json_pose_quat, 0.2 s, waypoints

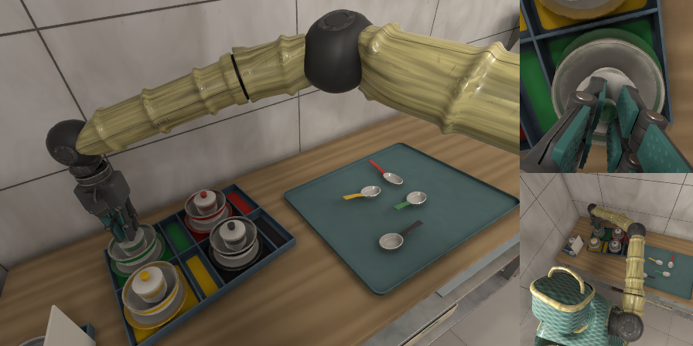R 859 191 113, -1 0 -100, 51 86 0, 13. Base. Camera 299 162 559, 68 -43 -59, -60 -79 -11
{"arm": {"position": [0.859, 0.191, 0.113], "rotation": [0.003, -0.264, -0.964, -0.001], "gripper": 0.013}, "base": [0.000, 0.000, 0.000]}

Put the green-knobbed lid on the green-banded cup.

{"arm": {"position": [0.859, 0.191, 0.115], "gripper": 0.000}}
